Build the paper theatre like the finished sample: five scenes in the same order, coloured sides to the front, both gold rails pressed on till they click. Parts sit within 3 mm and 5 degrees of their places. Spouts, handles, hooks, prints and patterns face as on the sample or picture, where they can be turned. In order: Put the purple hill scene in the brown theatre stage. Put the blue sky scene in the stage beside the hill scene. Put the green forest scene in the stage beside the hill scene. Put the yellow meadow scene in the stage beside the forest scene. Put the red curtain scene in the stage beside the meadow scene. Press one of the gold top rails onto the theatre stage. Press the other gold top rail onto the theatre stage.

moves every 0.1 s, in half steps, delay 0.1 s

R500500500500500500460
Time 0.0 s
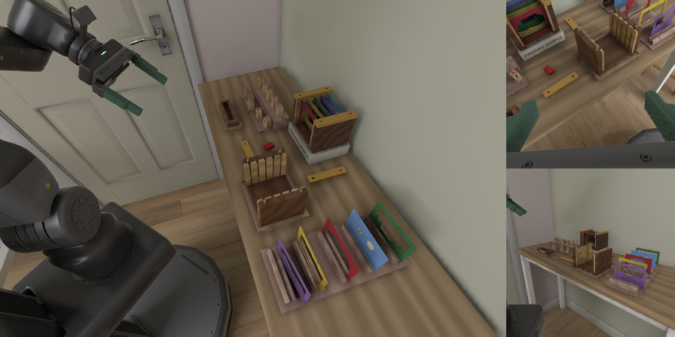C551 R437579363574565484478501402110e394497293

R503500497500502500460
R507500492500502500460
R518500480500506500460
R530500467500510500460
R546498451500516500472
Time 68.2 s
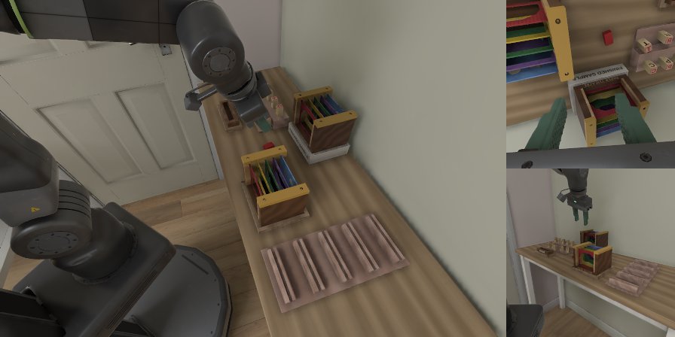C551 R499590353530586542465470588049e401497305

R497492503531500480500
R497494503526500483500
R498494501519500485500
R499496502514500489500
R499498502508500494500
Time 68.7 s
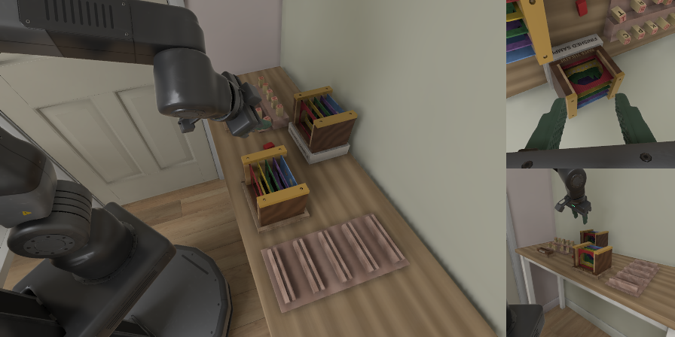C551 R498587354544566561458455579049e396497302

hold
R498500499
hold
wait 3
R499502502
hold
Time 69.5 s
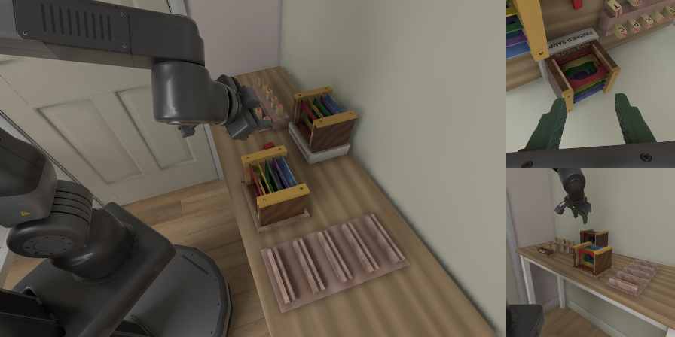C551 R499587354546562563457454577049e396497301

hold
hold
hold
hold
hold
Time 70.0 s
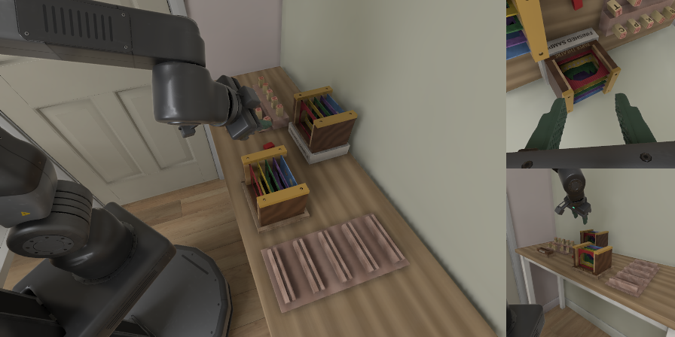C551 R499587354546562563457454577049e396497302

hold
hold
hold
hold
hold
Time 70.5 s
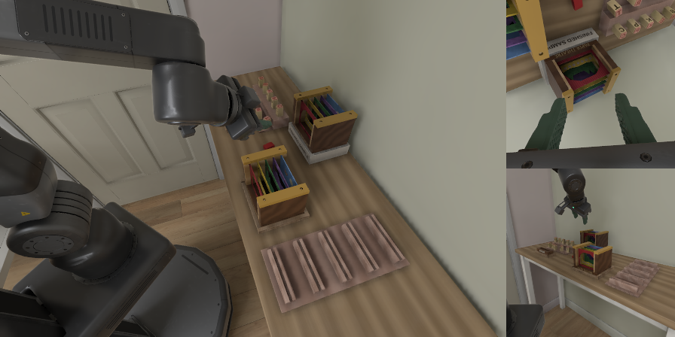C551 R499587354546562563457454577049e396497302

done
